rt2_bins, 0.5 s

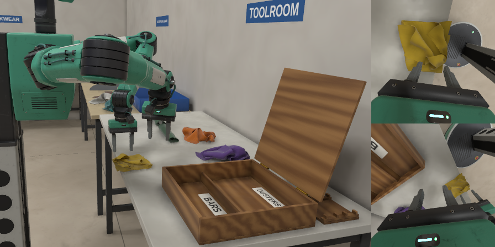R 428 -258 1032, 6 25 -97, -93 36 4, 50. L 330 -16 911, 0 0 -100, -100 -5 0, 57. Base. Camera 175 -1433 1378, 28 93 -24, 96 -28 4

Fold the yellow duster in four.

0 128 128 128 128 128 128 140 127 128 107 129 129 128 123 128 128 128
